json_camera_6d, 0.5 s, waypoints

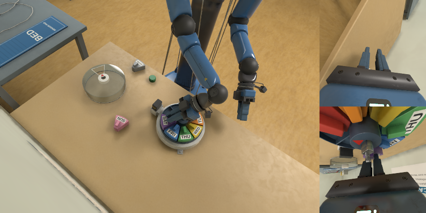R 44 47 878, -76 42 50, 13 85 -50, 11. L 365 48 921, -9 99 10, 4 10 -99, 21. Base. Camera 1677, 7 -52 -85
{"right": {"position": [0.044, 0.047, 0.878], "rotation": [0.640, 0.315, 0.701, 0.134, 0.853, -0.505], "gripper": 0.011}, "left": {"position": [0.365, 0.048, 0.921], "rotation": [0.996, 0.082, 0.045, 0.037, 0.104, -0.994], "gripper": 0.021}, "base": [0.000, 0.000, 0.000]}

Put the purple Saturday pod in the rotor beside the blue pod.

{"right": {"position": [0.044, 0.052, 0.887], "rotation": [0.637, 0.318, 0.702, 0.135, 0.851, -0.508], "gripper": 0.000}, "left": {"position": [0.365, 0.048, 0.921], "rotation": [0.996, 0.082, 0.045, 0.037, 0.104, -0.994], "gripper": 0.021}, "base": [0.000, 0.000, 0.000]}
